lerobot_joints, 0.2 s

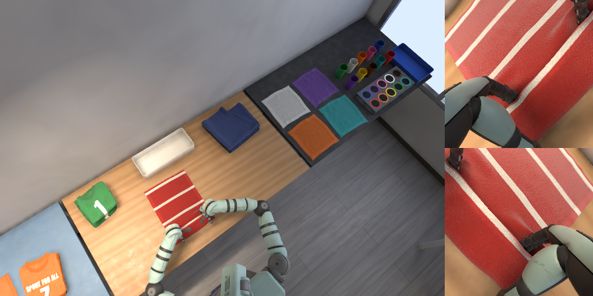R joints 96 50 -55 91 118 -117 98, 591 -102 817, -47 4 -88, 88 5 -47, 81, tips 13 -7 104, 17 87 105, 3 87 104. L joints 97 44 -54 86 117 -117 93, 599 77 819, -47 -1 -88, -87 13 47, 81, tips 12 7 104, 18 -85 106, 4 -87 105. Torso joints 80. Base. Camera 318 119 2662, 28 -28 -92, -61 -79 5
{"right_j1.pos": 95.9, "right_j2.pos": 49.5, "right_j3.pos": -54.7, "right_j4.pos": 90.8, "right_j5.pos": 118.3, "right_j6.pos": -117.1, "right_j7.pos": 98.0, "right_grip.pos": 100, "right_thumb_x.pos": 12.6, "right_thumb_y.pos": -7.2, "right_thumb_z.pos": 104.2, "right_index_x.pos": 17.4, "right_index_y.pos": 86.5, "right_index_z.pos": 105.1, "right_middle_x.pos": 3.1, "right_middle_y.pos": 87.2, "right_middle_z.pos": 104.4, "left_j1.pos": 97.4, "left_j2.pos": 44.5, "left_j3.pos": -54.4, "left_j4.pos": 85.8, "left_j5.pos": 117.3, "left_j6.pos": -117.4, "left_j7.pos": 92.7, "left_grip.pos": 100, "left_thumb_x.pos": 12.3, "left_thumb_y.pos": 7.3, "left_thumb_z.pos": 104.2, "left_index_x.pos": 17.7, "left_index_y.pos": -85.3, "left_index_z.pos": 105.5, "left_middle_x.pos": 3.8, "left_middle_y.pos": -86.7, "left_middle_z.pos": 105.1, "t1.pos": 80.2, "forward.pos": 0.0, "left.pos": 0.0, "turn_left.pos": 0.0}

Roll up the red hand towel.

{"right_j1.pos": 95.2, "right_j2.pos": 50.7, "right_j3.pos": -54.2, "right_j4.pos": 94.4, "right_j5.pos": 115.1, "right_j6.pos": -115.8, "right_j7.pos": 99.3, "right_grip.pos": 99, "right_thumb_x.pos": 12.4, "right_thumb_y.pos": -7.4, "right_thumb_z.pos": 104.1, "right_index_x.pos": 17.3, "right_index_y.pos": 89.1, "right_index_z.pos": 104.2, "right_middle_x.pos": 2.8, "right_middle_y.pos": 89.5, "right_middle_z.pos": 104.1, "left_j1.pos": 96.3, "left_j2.pos": 45.8, "left_j3.pos": -53.5, "left_j4.pos": 89.9, "left_j5.pos": 113.7, "left_j6.pos": -115.4, "left_j7.pos": 93.7, "left_grip.pos": 99, "left_thumb_x.pos": 12.4, "left_thumb_y.pos": 8.1, "left_thumb_z.pos": 104.0, "left_index_x.pos": 17.6, "left_index_y.pos": -86.1, "left_index_z.pos": 105.8, "left_middle_x.pos": 4.0, "left_middle_y.pos": -87.7, "left_middle_z.pos": 104.9, "t1.pos": 80.2, "forward.pos": 0.1, "left.pos": 0.0, "turn_left.pos": 0.0}
